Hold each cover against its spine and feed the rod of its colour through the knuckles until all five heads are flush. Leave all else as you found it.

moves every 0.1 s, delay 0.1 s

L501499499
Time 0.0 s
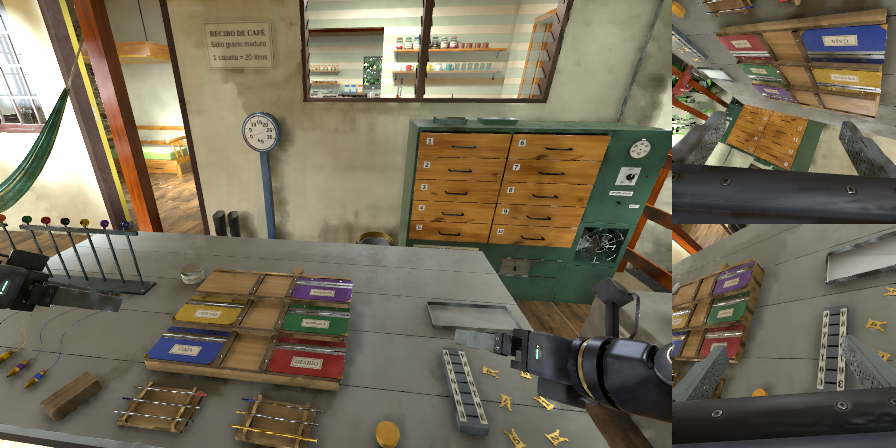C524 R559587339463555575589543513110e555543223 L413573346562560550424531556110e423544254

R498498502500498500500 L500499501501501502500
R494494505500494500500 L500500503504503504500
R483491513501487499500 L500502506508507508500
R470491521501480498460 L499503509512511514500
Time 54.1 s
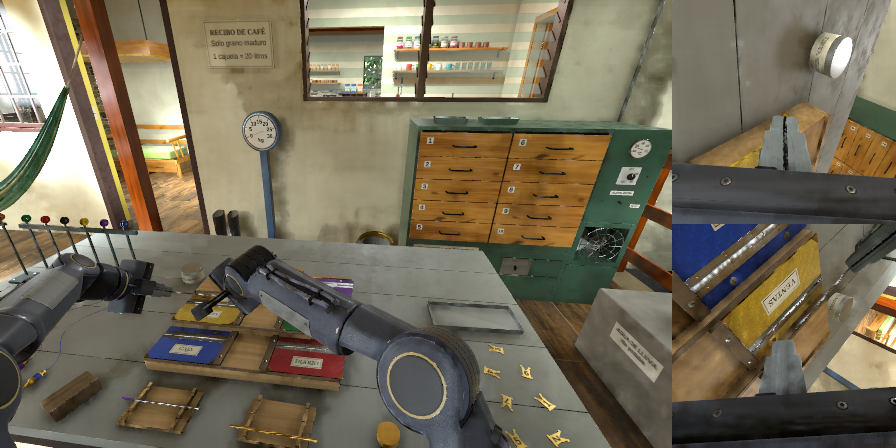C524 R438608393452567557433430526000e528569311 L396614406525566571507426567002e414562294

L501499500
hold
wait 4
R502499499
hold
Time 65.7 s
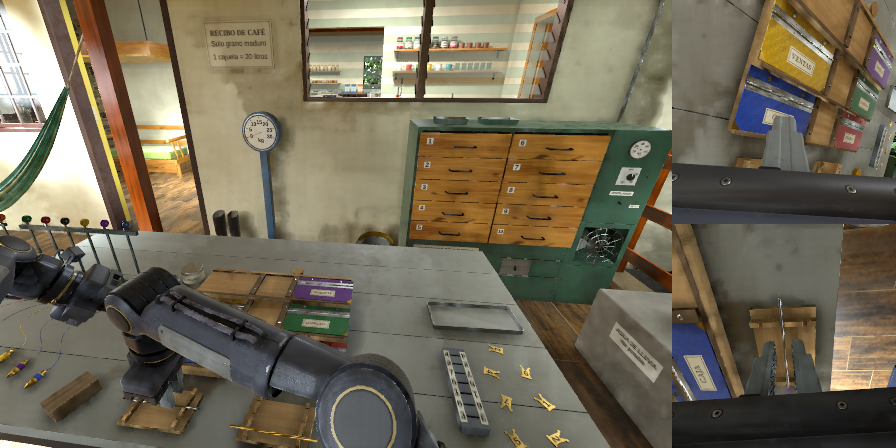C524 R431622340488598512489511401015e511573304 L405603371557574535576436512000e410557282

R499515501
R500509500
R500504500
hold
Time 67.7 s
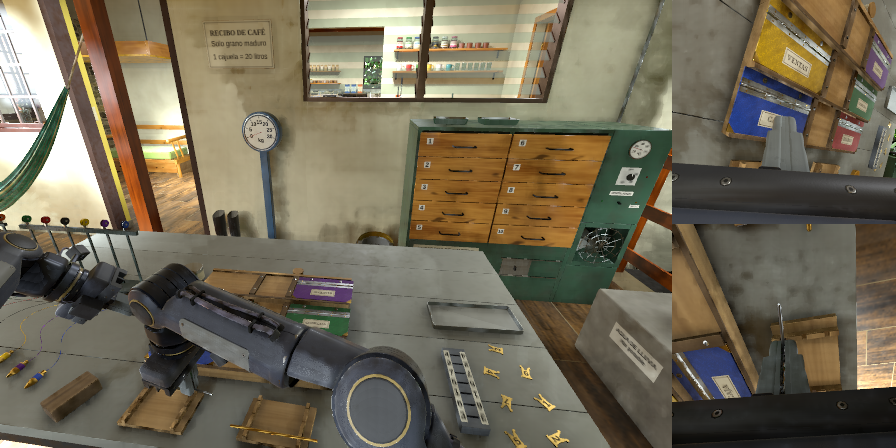C524 R438621346489598514470510405002e516572307 L408602373557574535576436512000e411556283

R535487523501531502500 L550500526
R535489523502532502500 L555502529
R534490523502531503500 L554502528
R535490523502531504500 L555504529
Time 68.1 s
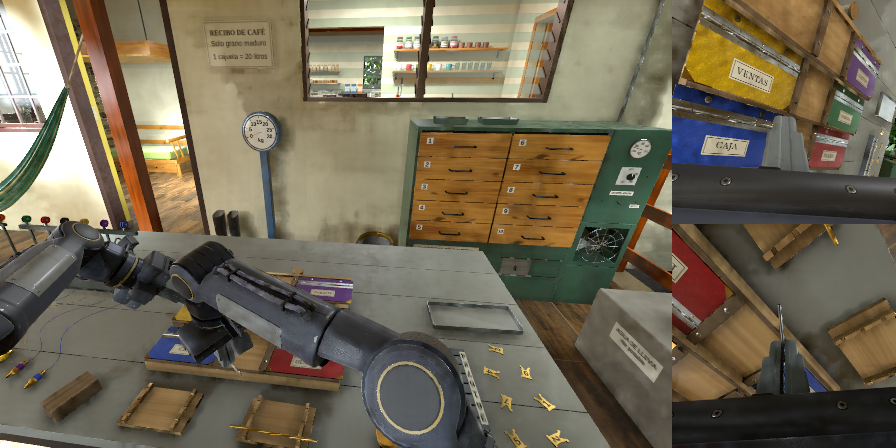C524 R452615356494598520431510428002e523567307 L427602384557574535576436512000e416556288

R536491523503531504500 L555505529
R535492523503531504500 L555506529
R534492524504531505500 L555507528
R535493524504530505500e515498503 L554508528
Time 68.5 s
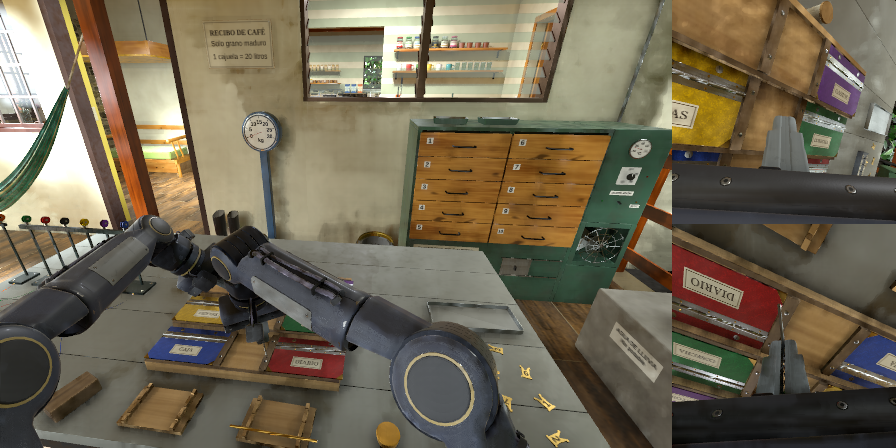C524 R466612367499597525406507467002e530563306 L450605397557574535576436512000e423559298

R535493523505530505500 L553508528
R534494523505530506500 L549509526
R533494523505530507500 L543509522
R534495523505530507500 L532509516
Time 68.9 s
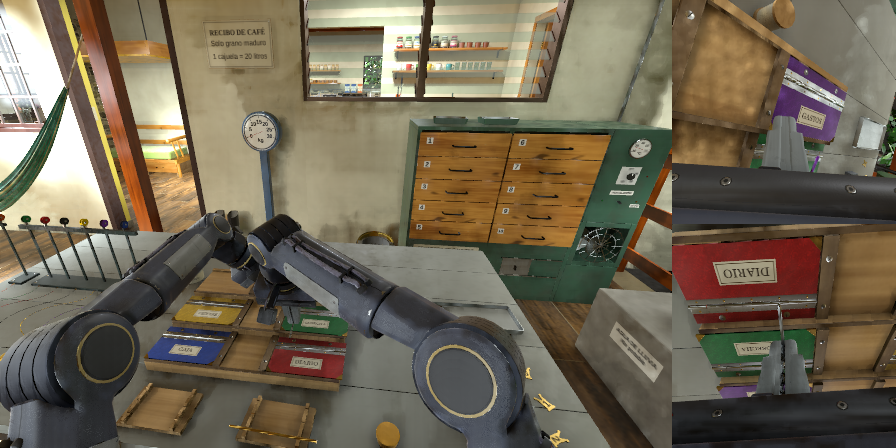C524 R481609378503595531401499513002e536562307 L473609410557574535576436512000e434566311

R534495523506529507500 L521509510
R534495523507529507500 L511508505501500500500
R534496523507530508500 L505508503
R532498523507529509500 L502505502
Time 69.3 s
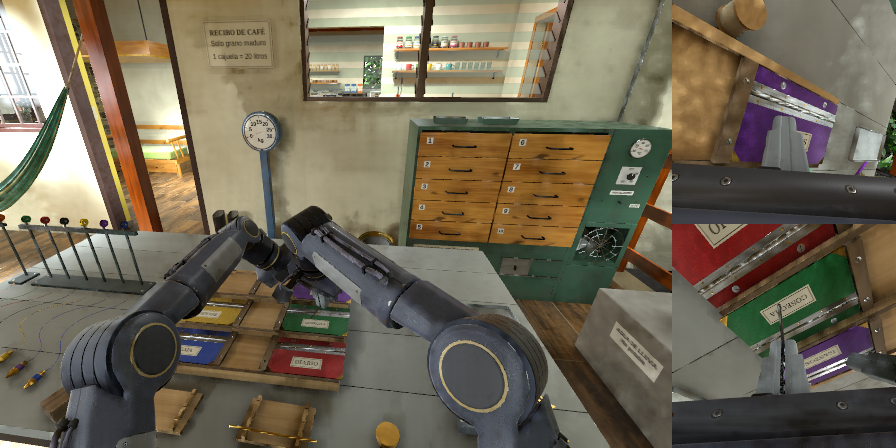C524 R495607389508593536417486555002e540561307 L483614415557574535576436512000e440570317

R533499524508529509500 L501503502
R532500523508528509500 L501501501
R531501522508528509500 L500501501
R531503523509528510500
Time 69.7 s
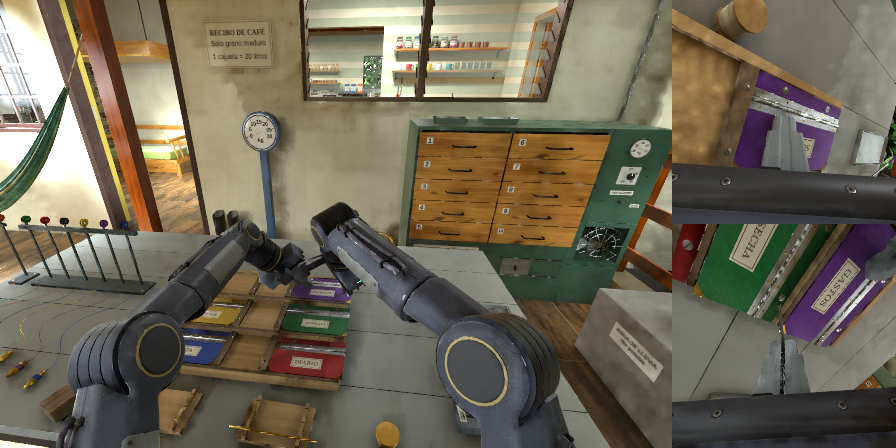C524 R508607398512590541447471580002e543562309 L483615417557574535576436512000e440572318

R530506523509527510500
R528510522508526510500e507511511
R524513520508522509500
R516516516506514506500
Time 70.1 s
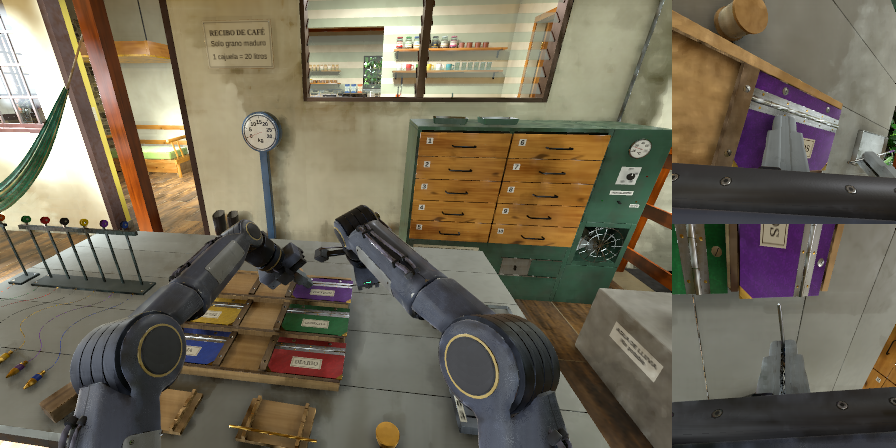C524 R522610410517587546493455589002e545565313 L483615417557574535576436512000e440572318

R509516511503508503500
R501512505
R497506502
R496502500
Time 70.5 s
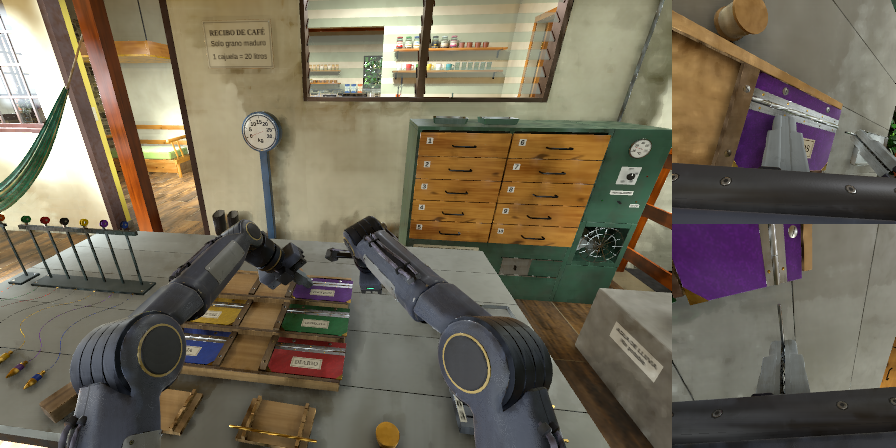C524 R526617416519586548509450586002e546569315 L483615417557574535576436512000e440572318

R497500499
hold
R500499499
hold
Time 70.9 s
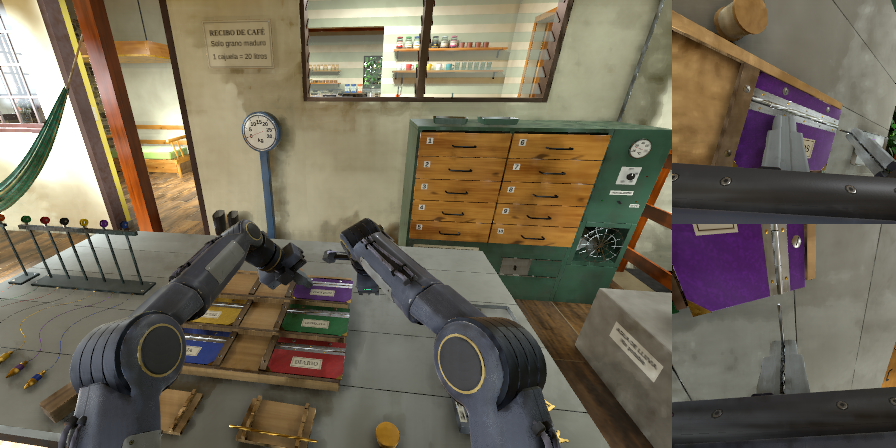C524 R525618416519586548509450586002e545569316 L483615417557574535576436512000e440572318

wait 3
R500500500
R499500501
R498500501
R496500501
R494500501
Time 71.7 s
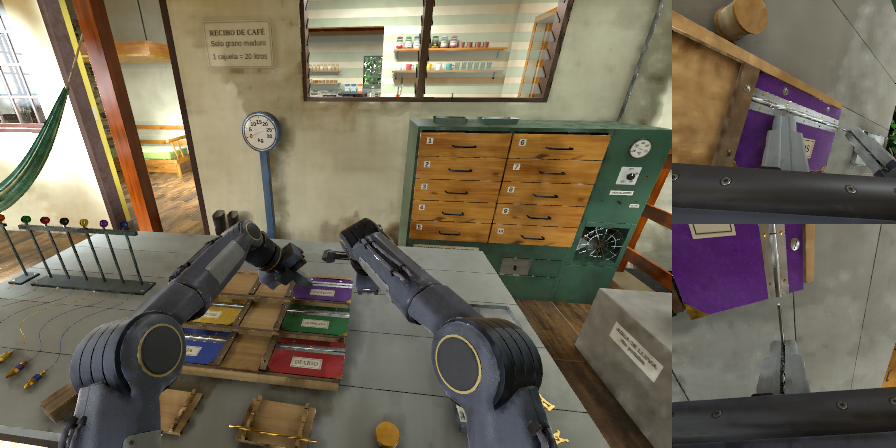C524 R524618416519586548509450586002e544570316 L483615417557574535576436512000e440572318

R494499500
R496499499
R497499499
R498499499
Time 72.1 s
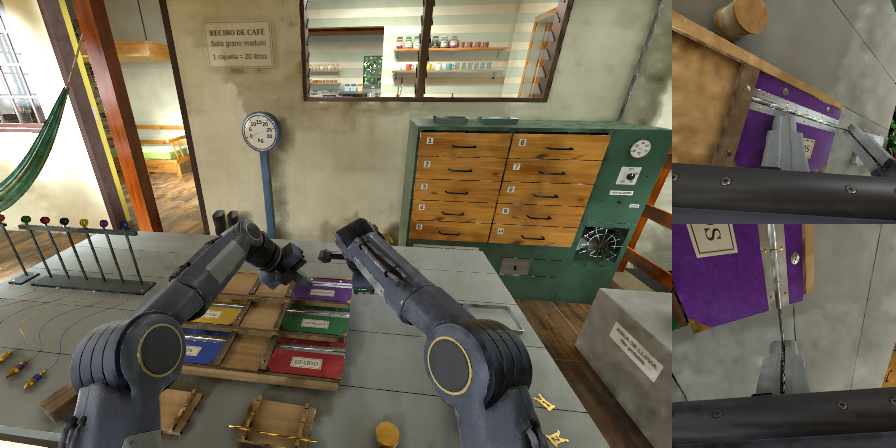C524 R522618417519586548509450586002e543571317 L483615417557574535576436512000e440572318

hold
hold
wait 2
R497499499
R494499500
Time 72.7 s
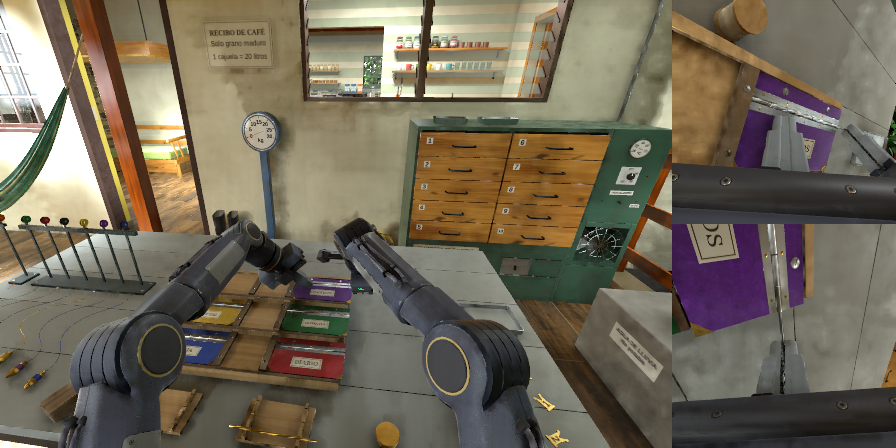C524 R521618417519586548509450586002e542572317 L483615417557574535576436512000e440572318

R490499500
R489499501
R490500500
R494499500500500501514
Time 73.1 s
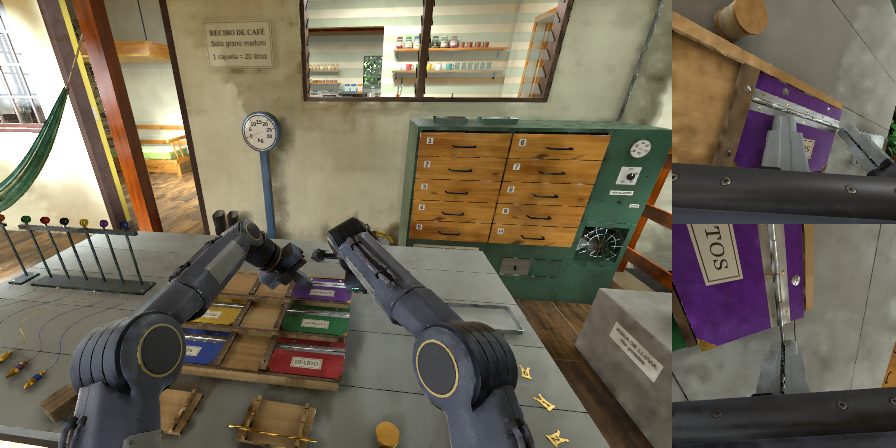C524 R517618417519586548509450586002e539574318 L483615417557574535576436512000e440572318

R497499499
R499499499501500500500
hold
hold
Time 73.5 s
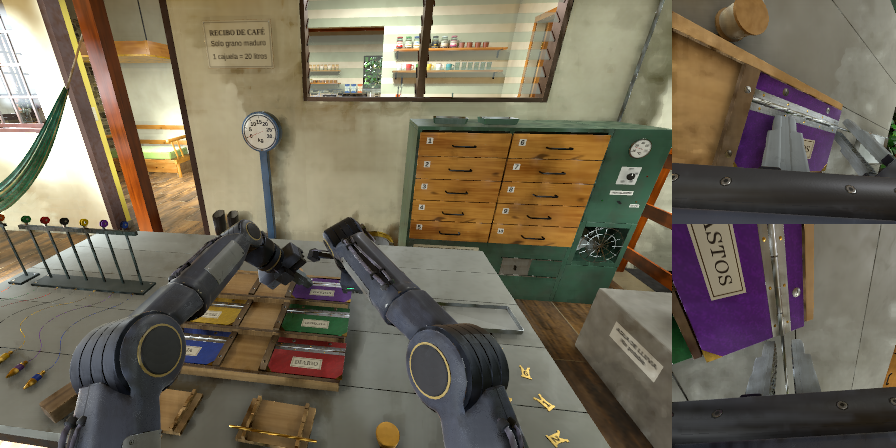C524 R516618417519586548509450586016e538574318 L483615417557574535576436512000e440572318

hold
hold
R505499499
R511499498500500501500
R526500496500499502500
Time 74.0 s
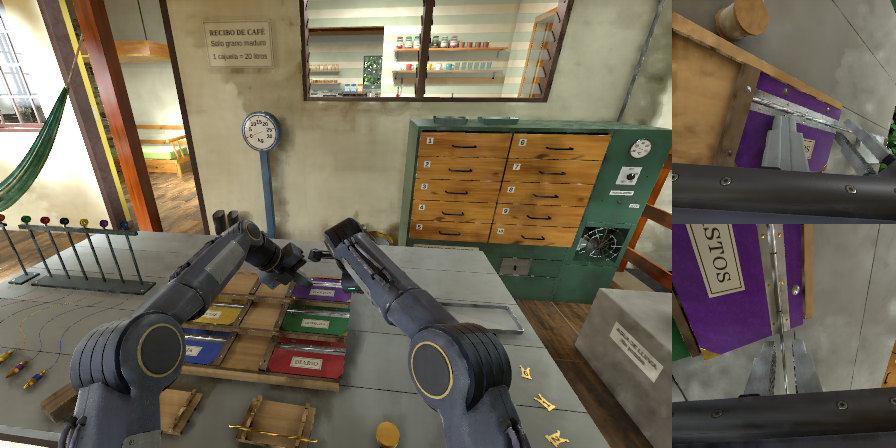C524 R517618418519586548509450586016e538574318 L483615417557574535576436512000e440572318

R538500494500498504500
R548501492501497506500
R550501492501496506500
R544500493500497505500
